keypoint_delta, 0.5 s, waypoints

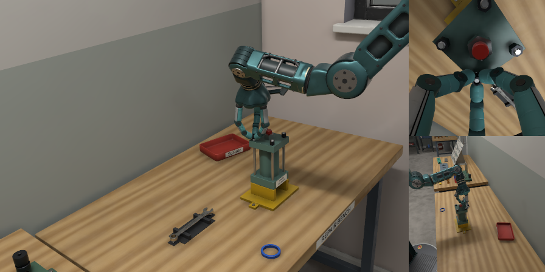R 106 518 1161, 0 100 0, -35 0 -94, 7, tips 0 -12 151, 10 6 152, -11 6 152. Base. Camera 729, -3 41 91, 100 7 0

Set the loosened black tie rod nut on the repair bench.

R501487500489501494508501505t500514492i481489487m519489488 B500500500
